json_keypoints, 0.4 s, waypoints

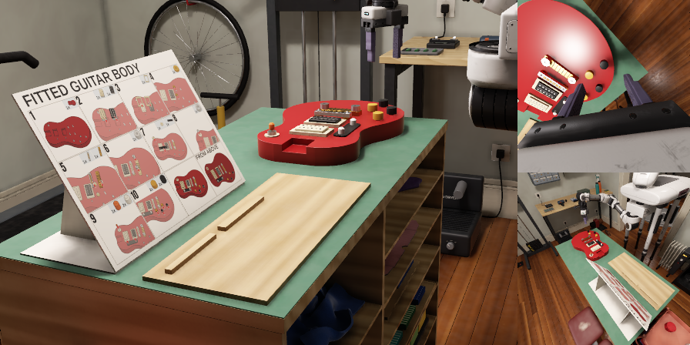R 572 -326 1056, 0 0 -100, -56 -83 0, 70. Base. Camera 70 1304 1335, 45 -83 -32, -89 -46 -5
{"arm": {"points": [571.0, -325.9, 1176.3, 596.6, -288.6, 1056.5, 546.4, -362.9, 1056.2]}, "base": [0.0, 0.0, 0.000]}

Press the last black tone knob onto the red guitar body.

{"arm": {"points": [571.0, -325.7, 1178.3, 596.6, -288.6, 1058.4, 546.5, -362.9, 1058.2]}, "base": [-0.1, -0.1, 0.000]}
